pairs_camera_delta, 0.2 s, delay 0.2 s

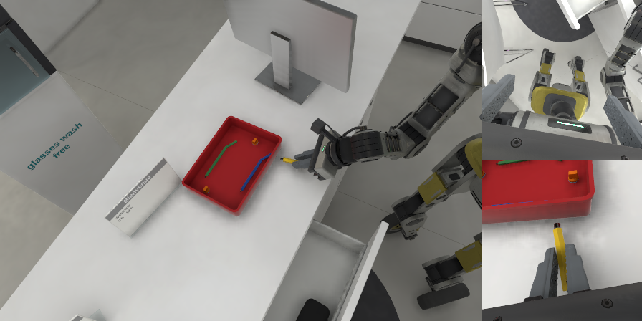R 152 2 923, -57 16 80, 35 -84 42, 11. L 390 -21 499, 14 48 87, -26 -83 49, 110. Camera 1836, -14 -48 -87

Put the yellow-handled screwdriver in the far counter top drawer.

R: position x=+6 y=+50 z=-59 rotation rx=-3.8 ry=-13.3 rz=-15.8 grip=-11 | L: position x=+1 y=+0 z=+0
